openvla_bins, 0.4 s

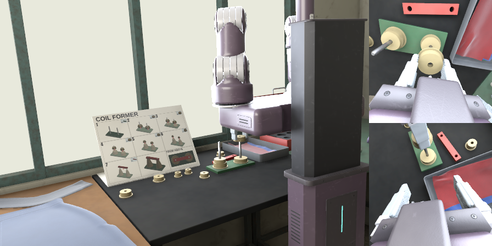R 375 21 1468, -59 80 -7, -30 -13 94, 93. L 242 57 1422, 6 98 19, 87 -15 47, 49. Base. Camera 460, -7 -98 -18

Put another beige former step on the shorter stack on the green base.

128 128 128 128 128 128 251 128 136 130 128 128 128 106 128 128 128
